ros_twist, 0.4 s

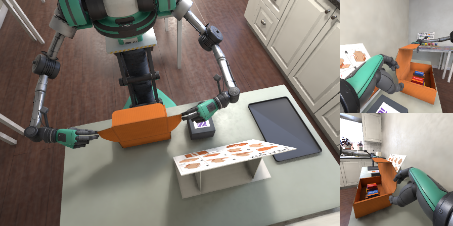R 532 -233 172, -21 74 -64, 62 60 50, 46, tips 15 16 124, 24 78 126, 7 77 125, -10 40 66, -21 39 59. L 531 190 171, -25 -72 -65, -61 63 -48, 46, tips 15 -16 124, 24 -77 125, 6 -77 125, -10 -40 66, -21 -39 59. Base. Camera 961 45 927, -51 8 -86, 21 98 -4

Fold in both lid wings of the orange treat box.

right_twist: {linear: {x: -0.031, y: 0.016, z: -0.001}, angular: {x: 0.00, y: 0.00, z: 0.00}}
right_gripper: {position: 0.046}
right_thumb: {thumb_x: 0.000, thumb_y: 0.000, thumb_z: 0.000}
right_index: {index_x: 0.000, index_y: 0.000, index_z: 0.000}
right_middle: {middle_x: 0.000, middle_y: 0.000, middle_z: 0.000}
right_ring: {ring_x: 0.000, ring_y: 0.000, ring_z: 0.000}
right_little: {little_x: 0.000, little_y: 0.000, little_z: 0.000}
left_twist: {linear: {x: -0.017, y: -0.012, z: -0.002}, angular: {x: 0.00, y: 0.00, z: 0.00}}
left_gripper: {position: 0.047}
left_thumb: {thumb_x: 0.000, thumb_y: 0.000, thumb_z: 0.000}
left_index: {index_x: 0.000, index_y: 0.000, index_z: 0.000}
left_middle: {middle_x: 0.000, middle_y: 0.000, middle_z: 0.000}
left_ring: {ring_x: 0.000, ring_y: 0.000, ring_z: 0.000}
left_little: {little_x: 0.000, little_y: 0.000, little_z: 0.000}
cmd_vel: {linear: {x: 0.000, y: 0.000}, angular: {z: 0.000}}
